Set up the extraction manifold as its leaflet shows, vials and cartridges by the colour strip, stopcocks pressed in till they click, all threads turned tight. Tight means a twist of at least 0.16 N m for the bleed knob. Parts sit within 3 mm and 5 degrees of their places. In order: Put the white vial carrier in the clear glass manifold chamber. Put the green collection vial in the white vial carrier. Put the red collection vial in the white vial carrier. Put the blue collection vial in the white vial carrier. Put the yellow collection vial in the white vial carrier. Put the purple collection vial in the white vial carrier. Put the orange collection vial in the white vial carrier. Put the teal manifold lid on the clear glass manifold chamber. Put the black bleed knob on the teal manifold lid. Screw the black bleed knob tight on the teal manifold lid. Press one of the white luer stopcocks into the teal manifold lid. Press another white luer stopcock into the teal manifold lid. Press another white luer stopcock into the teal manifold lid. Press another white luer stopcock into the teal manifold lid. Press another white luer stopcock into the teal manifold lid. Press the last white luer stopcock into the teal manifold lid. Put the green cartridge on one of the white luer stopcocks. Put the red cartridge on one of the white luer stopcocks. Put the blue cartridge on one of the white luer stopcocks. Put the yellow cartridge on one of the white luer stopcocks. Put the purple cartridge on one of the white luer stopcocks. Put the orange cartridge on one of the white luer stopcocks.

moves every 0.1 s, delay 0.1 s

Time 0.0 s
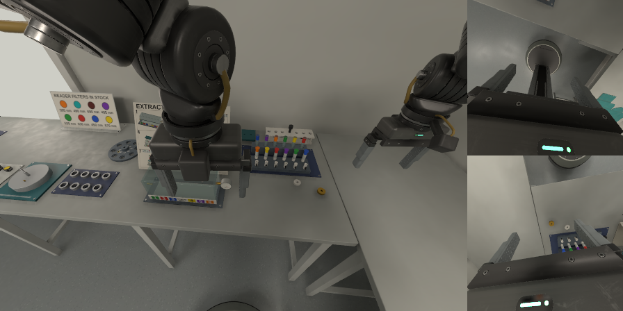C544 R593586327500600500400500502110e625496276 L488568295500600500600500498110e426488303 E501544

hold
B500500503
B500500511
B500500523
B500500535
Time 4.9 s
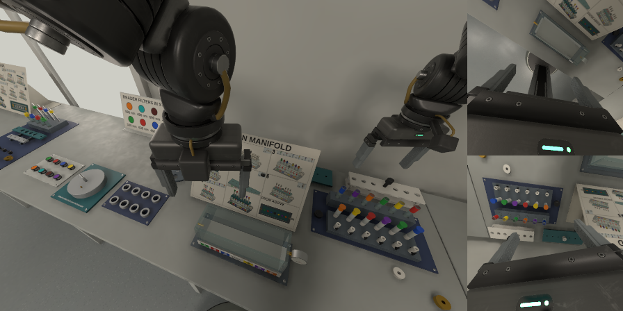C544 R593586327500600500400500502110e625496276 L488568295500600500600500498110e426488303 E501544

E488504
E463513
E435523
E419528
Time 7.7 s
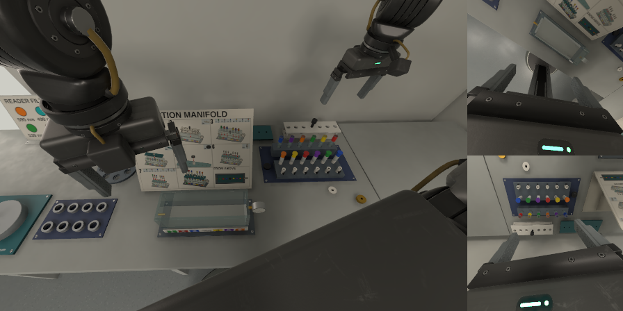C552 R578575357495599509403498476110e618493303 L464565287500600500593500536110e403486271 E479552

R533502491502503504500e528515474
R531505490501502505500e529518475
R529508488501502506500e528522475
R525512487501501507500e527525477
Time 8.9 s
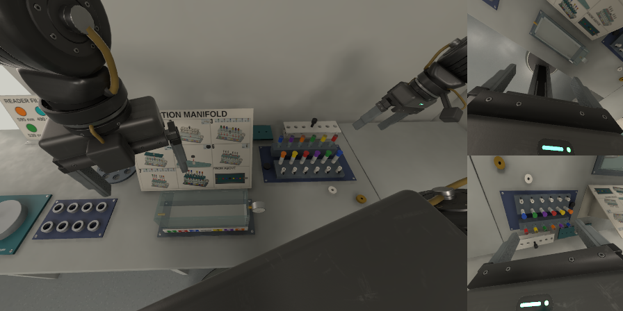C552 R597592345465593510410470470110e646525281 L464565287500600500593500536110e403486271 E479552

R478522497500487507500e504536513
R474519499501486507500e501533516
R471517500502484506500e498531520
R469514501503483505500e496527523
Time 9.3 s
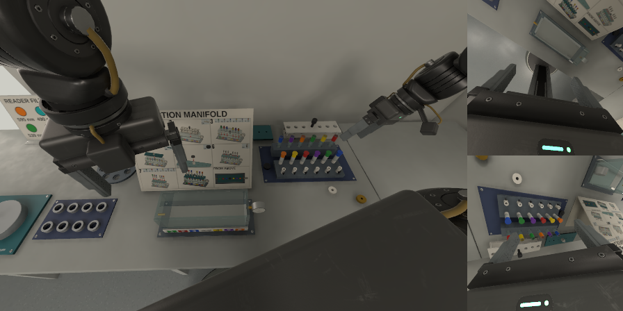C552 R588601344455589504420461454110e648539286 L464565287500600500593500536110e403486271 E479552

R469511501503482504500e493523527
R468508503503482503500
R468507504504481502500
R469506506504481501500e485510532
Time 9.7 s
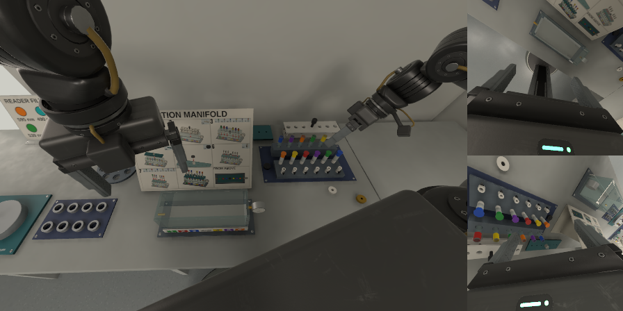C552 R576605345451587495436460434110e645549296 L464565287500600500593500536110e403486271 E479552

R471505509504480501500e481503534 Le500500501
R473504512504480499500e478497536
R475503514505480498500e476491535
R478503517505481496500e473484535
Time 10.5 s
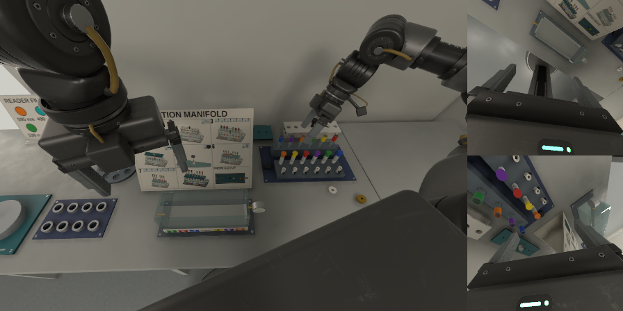C552 R559608357462591482475471407110e628544323 L464565287500600500593500536110e403486271 E479552

R501500529506489492500e472474520
R505497528506490491500e472473517
R508494528506491491500e474472513
R510492527506492491500e475474511
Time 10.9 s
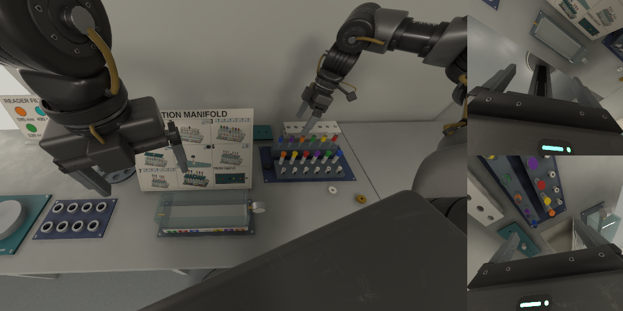C552 R559608368475596484487480403110e616534331 L464565287500600500593500536110e403486271 E479552

R512490528507493491500e477475508
R513488527507494491500e479477506
R513487527507494492500e480479505
R512486525506495493500e481481504
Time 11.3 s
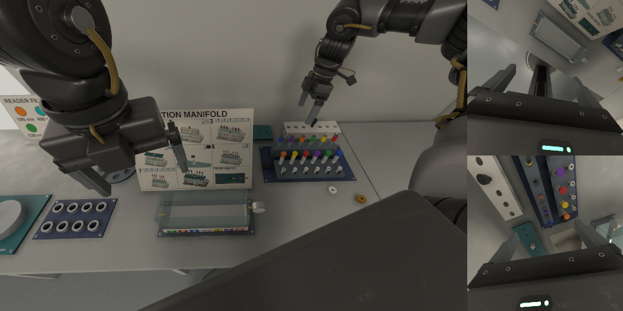C552 R564604379488599490495490401110e607524335 L464565287500600500593500536110e403486271 E479552

R512487523506496493500e483483503
R510488520505497494500e485486502
R508489517505497495500e488488501
R506492512503498496500e490492501
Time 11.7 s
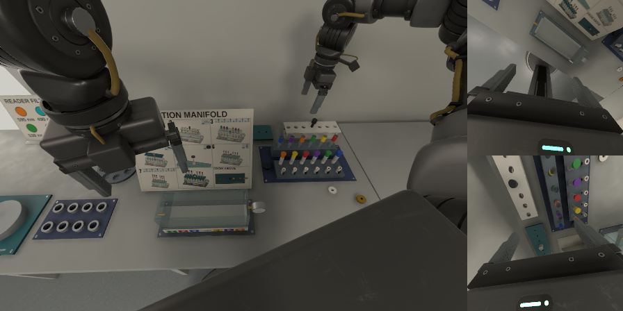C552 R569599388497600497500497400110e600518336 L464565287500600500593500536110e403486271 E479552

R505494508503498497500e494494500
R503496504
hold
hold
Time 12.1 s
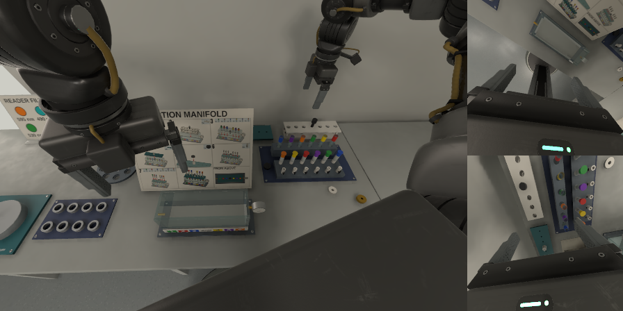C552 R570597391500600500502500400110e597515337 L464565287500600500593500536110e403486271 E479552

R500500500
hold
R500500500500500500460
R503505502500500500460
R509512505500500500460
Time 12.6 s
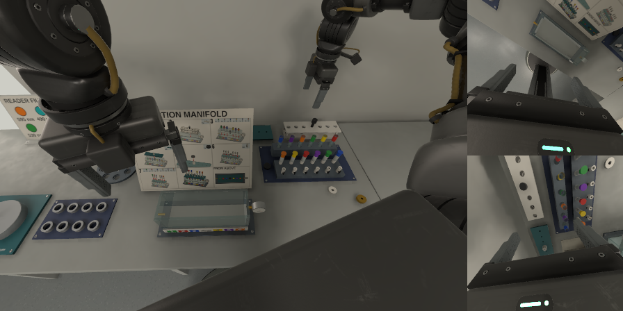C552 R570597391500600500502500400100e597515337 L464565287500600500593500536110e403486271 E479552

R518524510500500500460
R525534516500500500466e504526509
R530541519e502532511
R531543519e501535511
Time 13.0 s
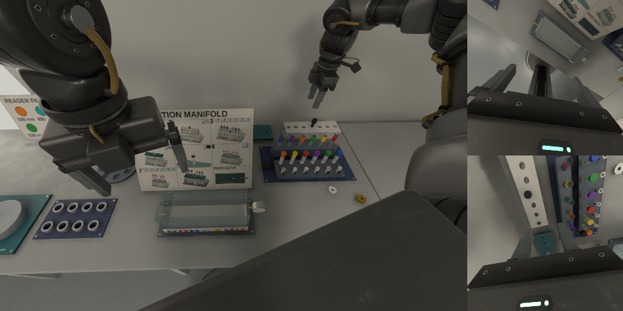C552 R578607396500600500502500400045e598521339 L464565287500600500593500536110e403486271 E479552

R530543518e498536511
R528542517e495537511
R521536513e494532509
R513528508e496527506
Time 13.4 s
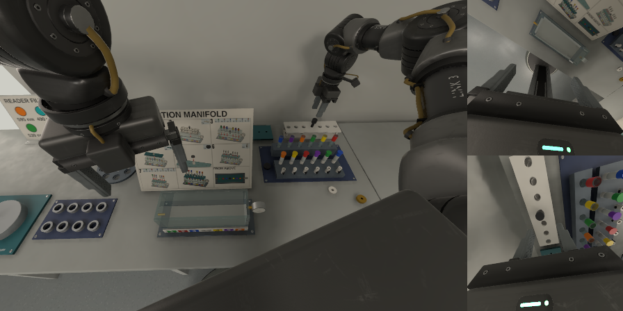C552 R589624402500600500502500400045e597535343 L464565287500600500593500536110e403486271 E479552

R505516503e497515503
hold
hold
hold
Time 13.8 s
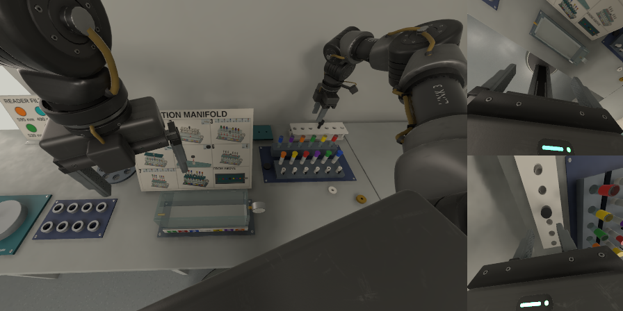C552 R592630404500600500502500400045e596542345 L464565287500600500593500536110e403486271 E479552

hold
R507500498
R514500496
R518500494
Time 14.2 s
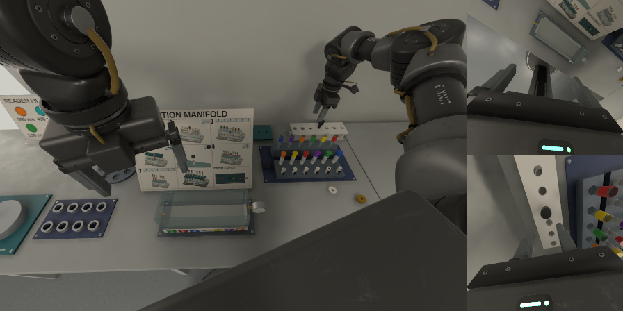C552 R593630403500600500502500400045e597542344 L464565287500600500593500536110e403486271 E479552

R517499494
R511499496
hold
R500500500
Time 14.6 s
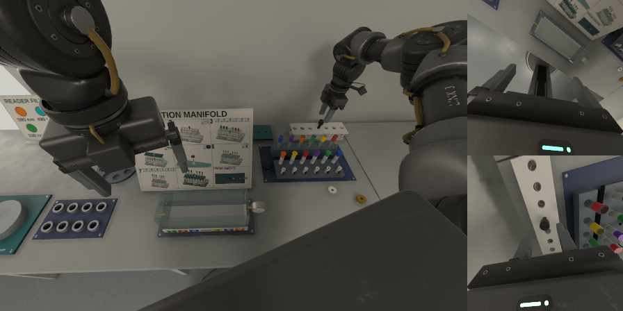C552 R598630402500600500502500400045e601541343 L464565287500600500593500536110e403486271 E479552

hold
hold
R501506500
R501514501
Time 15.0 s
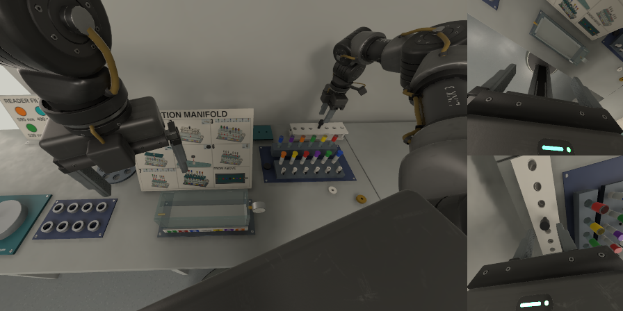C552 R599630402500600500502500400045e601541342 L464565287500600500593500536110e403486271 E479552

R500522501
R500526500e498521502
R500525500e497520502 Le500500500
R501521499
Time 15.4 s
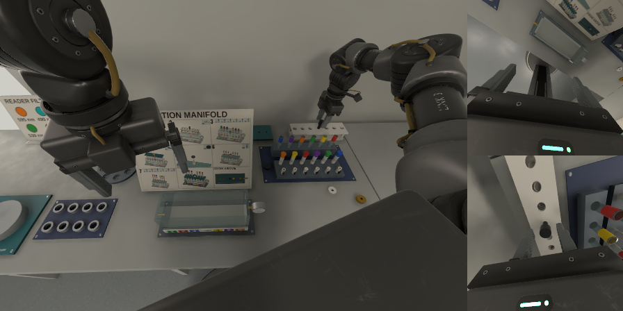C552 R599639402500600500502500400045e600548343 L464566287500600500593500536110e403486271 E479552

R500512500
hold
hold
R500499499500500500460
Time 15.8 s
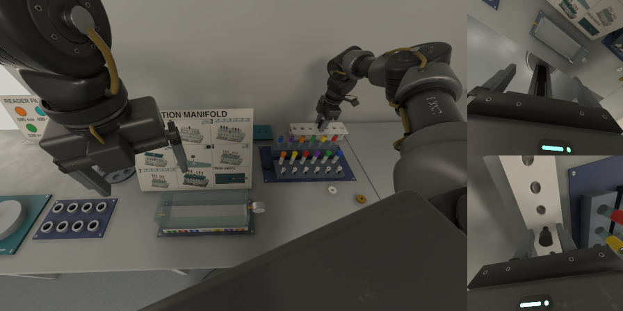C552 R599643402500600500502500400045e599551344 L464565287500600500593500536110e403486271 E479552

R500500500500500500460
R500500500500500500460
R500500500500500500460
R500499499500500500472
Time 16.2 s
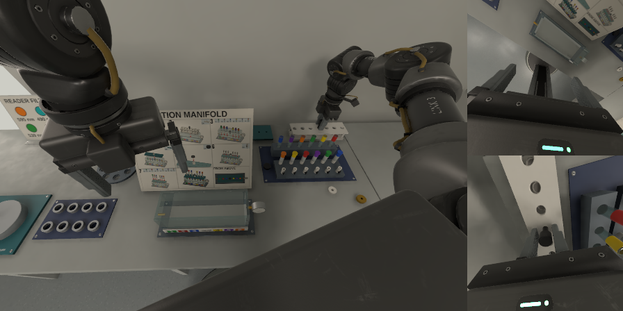C552 R599643402500600500502500400022e599551344 L464565287500600500593500536110e403486271 E479552

hold
R500498500 L498500499
R500490500 L489500498500496500500
R499478500 L477500497500492500500
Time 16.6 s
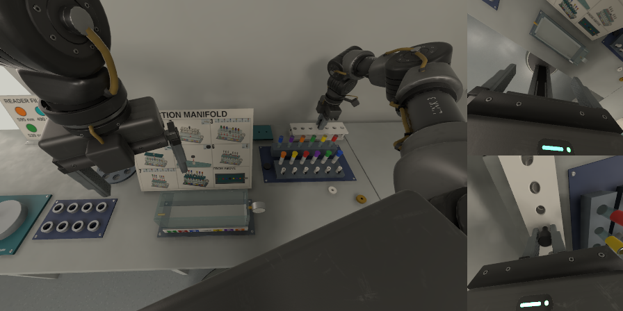C552 R599643402500600500502500400021e599551344 L464565287500600500593500536110e403486271 E479552

R499461500 L459500496500486500500e468497473
R498447499 L445500494500482500500e459498464
R499438498 L438499493500479500500e454502459
R498437497 L438499492500478500500e458503457
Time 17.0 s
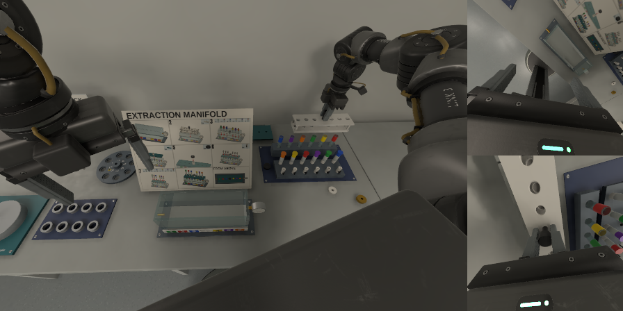C552 R599627402500600500502500400021e600543342 L447565286500600500584500554110e391485262 E479552

R494441490 L438500494500478500500e462503454
R489448478e517464482 L439500495500478500500e468501453
R482465463e531469473 L438500494500478501500e474501453
R476482451e536480470 L438499493500479501500e479502456
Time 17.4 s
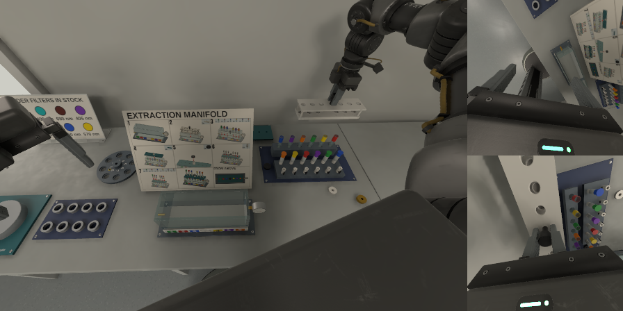C552 R596605396500600500502500400021e604530338 L423565284501600500565500576110e376487245 E479552

R472494443e535492472 L438499493500479501500e482504460
R471498443e529494475 L438499495500478501500e485505464
R470500443e523497479 L437499496500478501500e485509469
R470500443e518500483 L437500496500478501500e485511474
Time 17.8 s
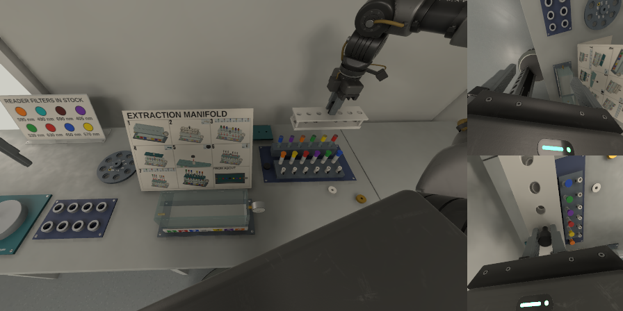C552 R585603376501600501502501400021e617524327 L399565282501600500540500592110e367489229 E479552

R470499443e514502488 L437500495500478501500e491506477
R470499443e509500491 L439500494500479502500e494504481
R470500444e504497495 L450499495500483502500e495504487
R468500446e496493501 L464499497500488502500
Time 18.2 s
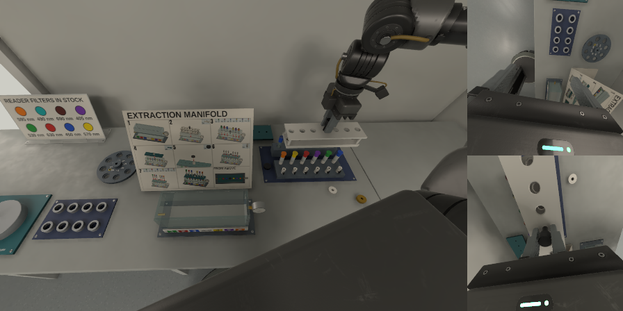C552 R574603354501600501502501400021e623524322 L375565280501600500512500599110e363492220 E479552

R461500453e484486510 L480499500500493501500
R453500459e469480519
R445500469e454477527
R440500476e442475530
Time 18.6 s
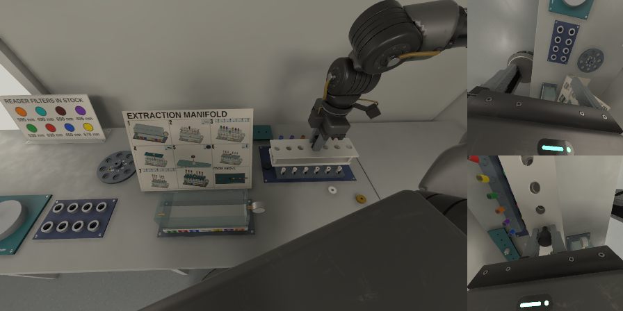C552 R561603338500600501502501400021e618519325 L368565280501600500503500600110e361494218 E479552

R438499481e435477529
R437499482e431480525
R436500483
R436500483499501501500
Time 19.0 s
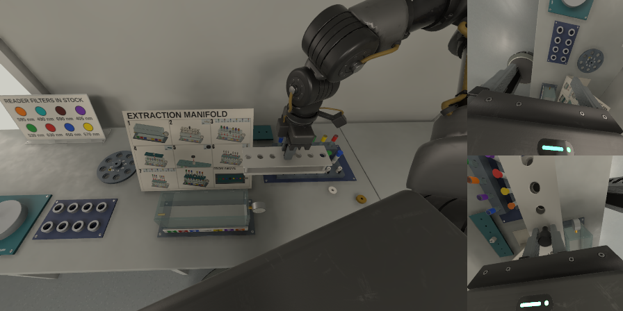C552 R535603329501600501502501400021e594510335 L368565280500600500503500600110e362494218 E479552

R436500483
R437500483
R437501483
R440503483
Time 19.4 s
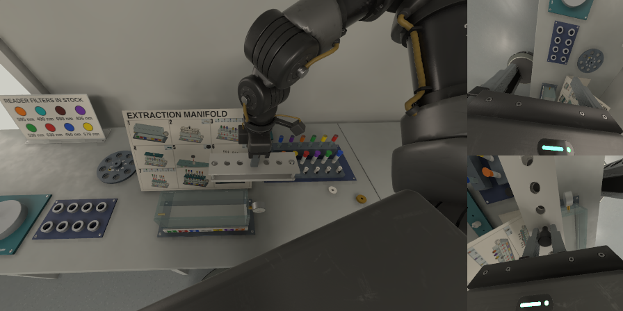C552 R511603323500600500501500400021e566506341 L368565280500600500504500600110e362494218 E479552

R455507487
R470511491
R487509496
R496504499 L502499500
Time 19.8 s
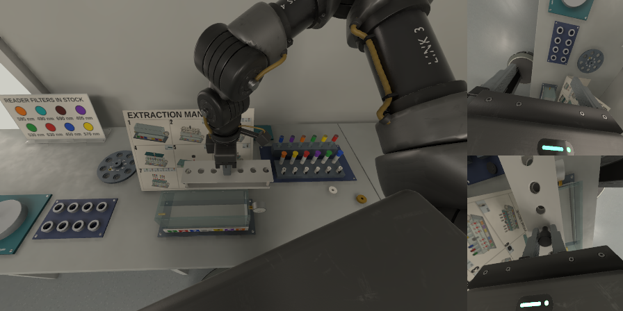C552 R495606319500600500501500400021e546508342 L368565280500600500504500600110e362494218 E479552

hold
hold
hold
R495499495
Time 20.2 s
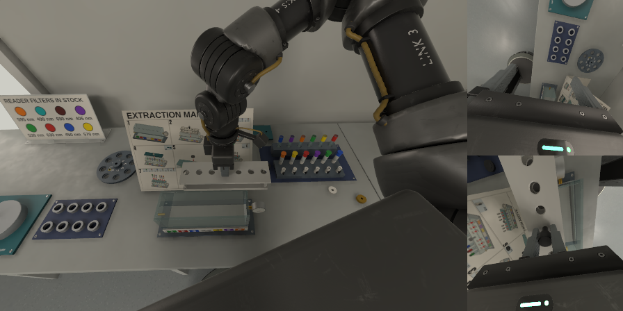C552 R494607319500600500501500400021e544509342 L368565280500600500504500600110e362494218 E479552

R489499490
R480499481500499500500
R472499473e462496488
R468500469e457496484
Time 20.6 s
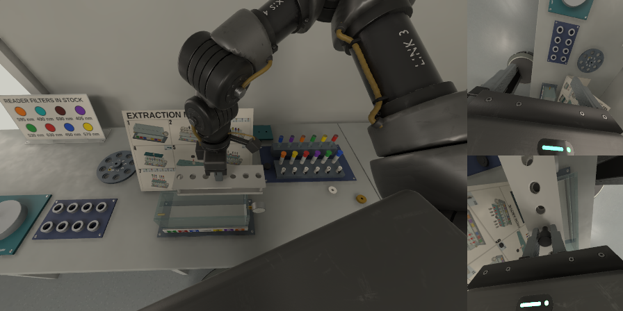C552 R488607314500600500502500400021e538509340 L368565279500600500504500600110e362494218 E479552

R469502471
R478510479
R487518488
R496523496
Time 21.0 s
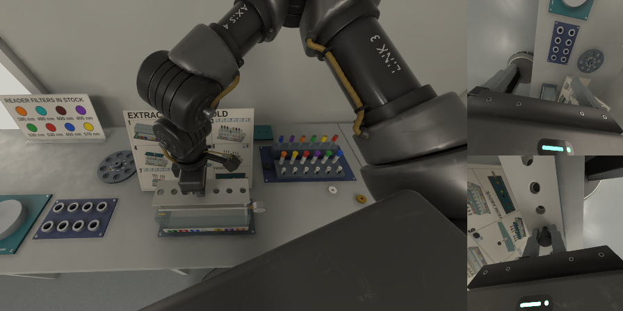C552 R478609304500600500502500400021e524509336 L368565280500600500504500600110e362494219 E479552

R499524499
R500523500
R500523500
R501523500
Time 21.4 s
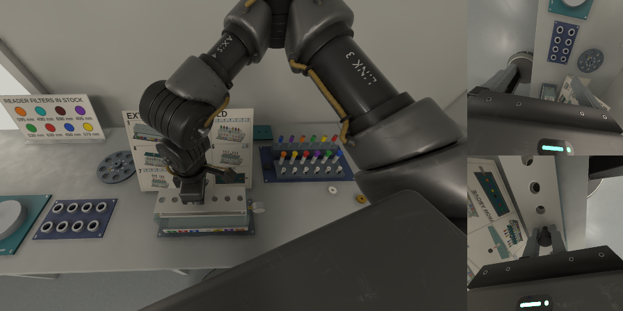C552 R477619303500600500502500400021e518517337 L368565279500600500504500600110e362494218 E479552

R501524499e491518502
R501527500e490520501
R500530500
R500528500
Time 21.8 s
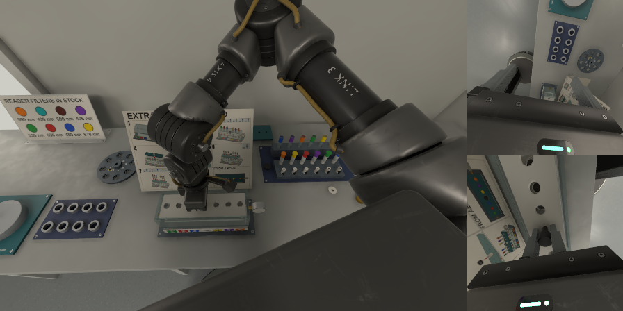C552 R477630303500600500502500400021e515525338 L368565280500600500504500600110e362494218 E479552

R500523500
R500516500
R501511499
R501505499
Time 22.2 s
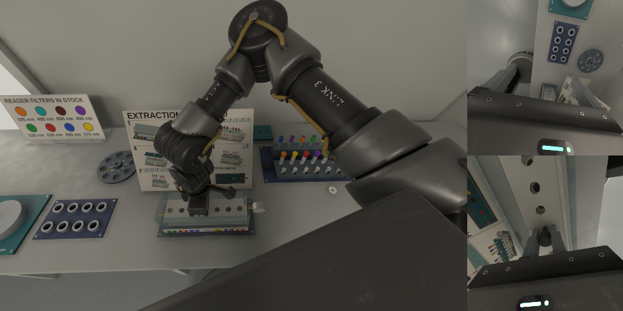C552 R477639303500600500502500400021e513534339 L368565280500600500504500600110e362494218 E479552

hold
hold
R500500500500500500511
hold
hold
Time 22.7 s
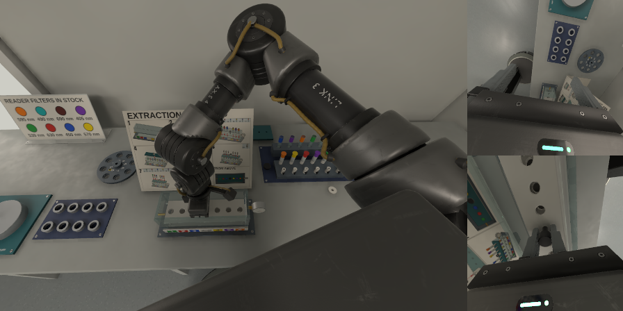C552 R477640303500600500502500400021e512535340 L368565280500600500504500600110e362494218 E479552

hold
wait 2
R500494500
R500485500
R500472500
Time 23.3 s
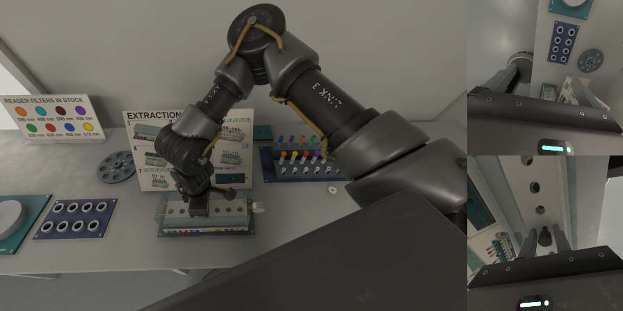C552 R477639303500600500502500400032e512535339 L368565280500600500504500600110e362494218 E479552

R501460500e509463494
R511460505500500500497e520463499
R530470514
R546485522
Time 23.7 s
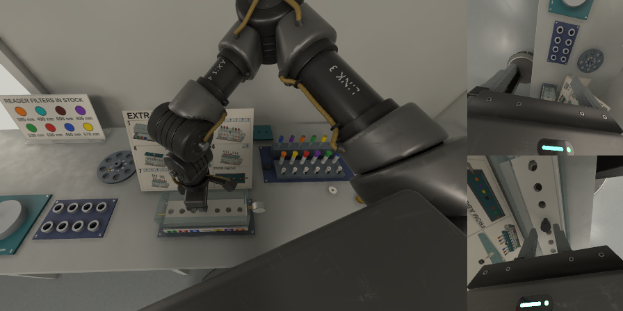C552 R478626304500600500502500400032e517523338 L368565280500600500504500600110e362494218 E479552

R556495528
R557500528
R557501527e564499513
R557501526
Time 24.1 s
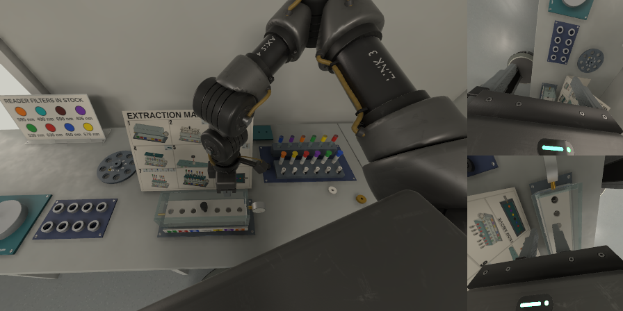C552 R498622313499600500502500400029e539520345 L368565279500600500504500600110e362494218 E479552

R557501526
R556501527
R556501530
R556501532e574507488
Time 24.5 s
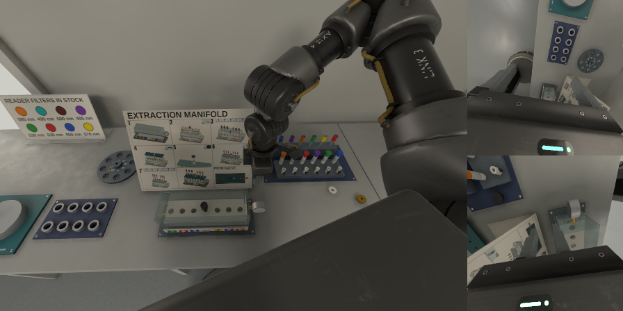C552 R520622324499600500502500400029e567521348 L368565280500600500504500600110e362494218 E479552

R553501534e567506483
R550501538
R547501541
R546501542
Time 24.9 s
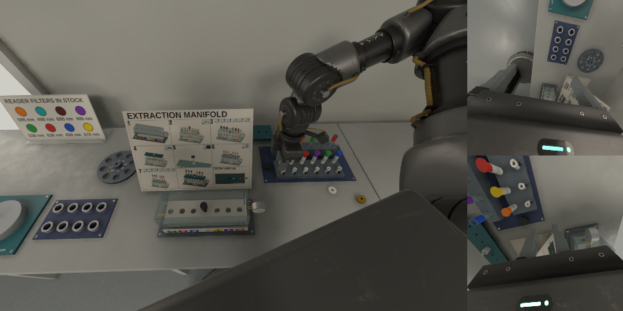C552 R541623337499600500502500400029e595525342 L368565280500600500504500600110e362494218 E479552

R546501544
R546501544e529507483
R545501544e522504486
R545500545
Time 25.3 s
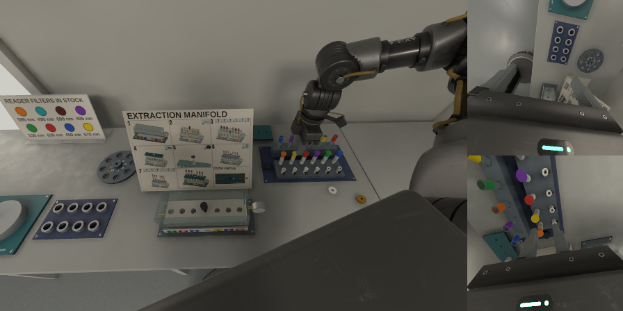C552 R559624353499600499502499400029e611529334 L368565280500600500504500600110e362494218 E479552

R545501545
R539505539e507514498
R529509529
R516509517
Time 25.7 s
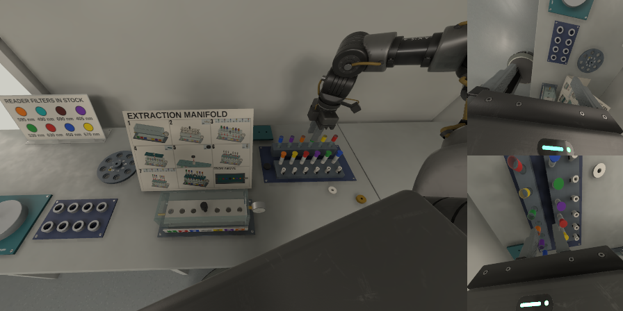C552 R575624369499600499502499400029e617532331 L368565280500600500504500600110e362494218 E479552

R506505508
hold
hold
hold
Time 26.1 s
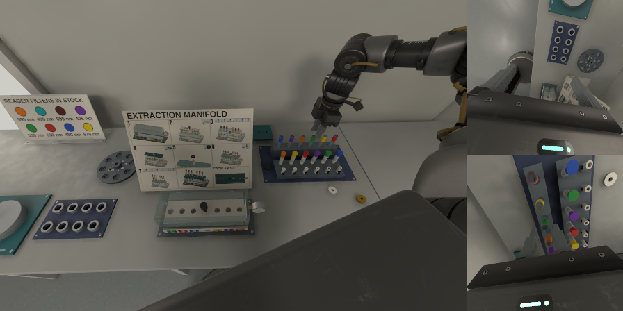C552 R581627374500600499502499400029e617535331 L368565280500600500504500600110e362494218 E479552

hold
R500505501
R500511501
R500517500
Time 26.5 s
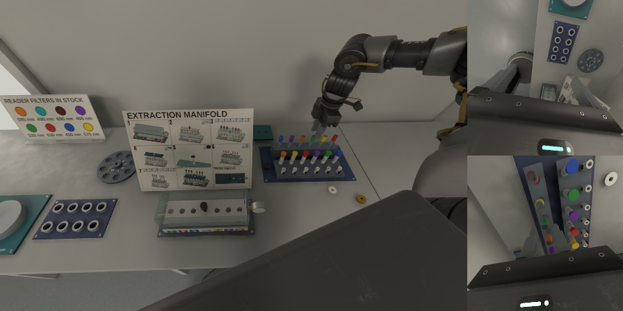C552 R581627375500600500502500400029e617535331 L368565280500600500504500600110e362494218 E479552

R500519500e501514502
R500519500e501515502
R500516500
R500509500
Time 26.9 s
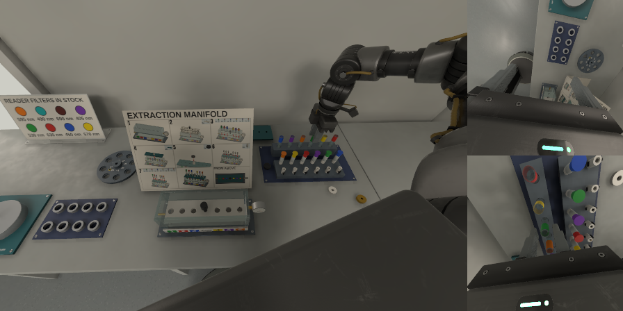C552 R581634375500600500502500400029e616539332 L368565280500600500504500600110e362494218 E479552

hold
R500500499
R500500499500501500483
hold
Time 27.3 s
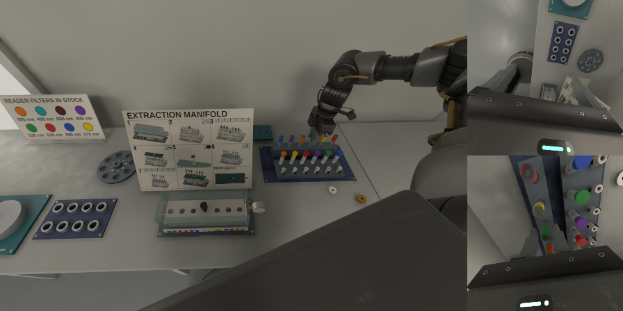C552 R581636375500600500502500400029e616541333 L368565280500600500504500600110e362494218 E479552

R501500500500500500500
hold
R500497500
R500485500
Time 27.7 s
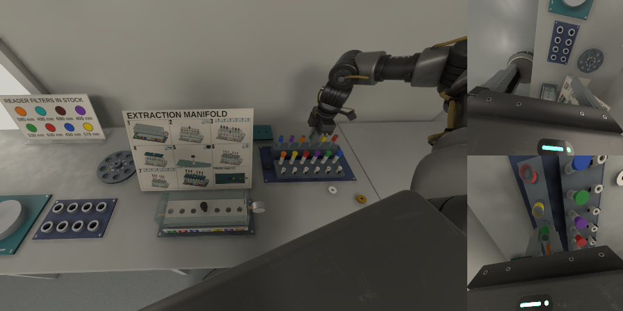C552 R581637375500600500502500400016e616541332 L368565280500600500504500600110e362494218 E479552

R500470500500500500496
R499455500
R498446499
R492443494e500472493
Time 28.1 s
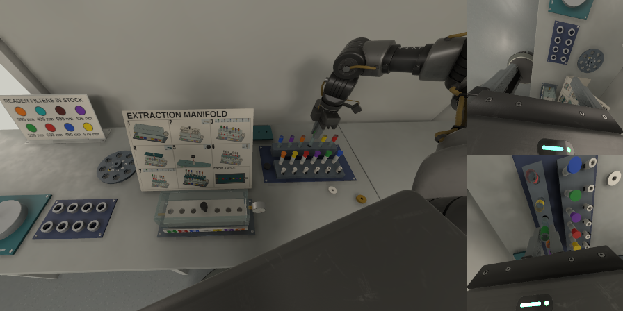C552 R581627375500600500502500400015e618537331 L368565280500600500504500600110e362494218 E479552

R484447488e495466494
R471463478e491471498
R459479470e486475502
R453493465e482480506
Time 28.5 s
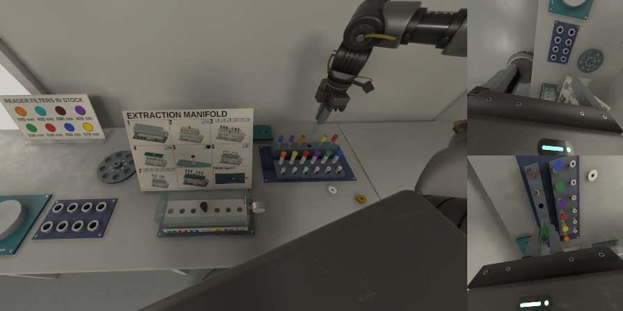C552 R575607370500600500502500400015e617526328 L368565280500600500504500600110e362494218 E479552

R451498464e479484509
R451501463e476488512
R450501463
R449501463
